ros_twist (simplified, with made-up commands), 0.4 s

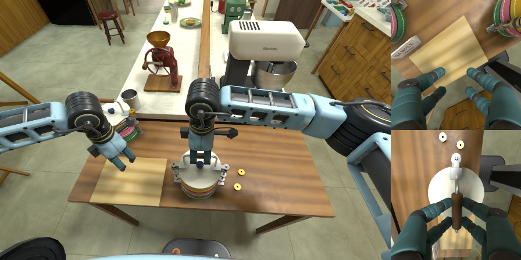R 379 7 228, -2 0 -100, -100 -3 2, 11, tips 19 -11 130, 19 15 131, -19 15 131, -19 -12 130. L 360 258 199, 0 0 -100, -55 -83 0, 33, tips 19 25 131, 19 -25 131, -19 -25 131, -19 24 131. Base. Head 4 53. Camera 128 6 683, 60 4 -80, 6 -100 0

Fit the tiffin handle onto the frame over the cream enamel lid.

right_twist: {linear: {x: 0.000, y: 0.000, z: -0.005}, angular: {x: 0.00, y: 0.00, z: 0.00}}
right_gripper: {position: 0.018}
right_thumb: {thumb_x: 0.000, thumb_y: -0.076, thumb_z: 0.038}
right_index: {index_x: 0.000, index_y: 0.111, index_z: 0.069}
right_middle: {middle_x: 0.000, middle_y: 0.105, middle_z: 0.063}
right_ring: {ring_x: 0.000, ring_y: -0.097, ring_z: 0.058}
left_twist: {linear: {x: 0.000, y: 0.000, z: 0.000}, angular: {x: 0.00, y: 0.00, z: 0.00}}
left_gripper: {position: 0.034}
left_thumb: {thumb_x: 0.000, thumb_y: 0.000, thumb_z: 0.000}
left_index: {index_x: 0.000, index_y: 0.000, index_z: 0.000}
left_middle: {middle_x: 0.000, middle_y: 0.000, middle_z: 0.000}
left_ring: {ring_x: 0.000, ring_y: 0.000, ring_z: 0.000}
cmd_vel: {linear: {x: 0.000, y: 0.000}, angular: {z: 0.000}}
head: {pan: 0.00, tilt: 0.00}
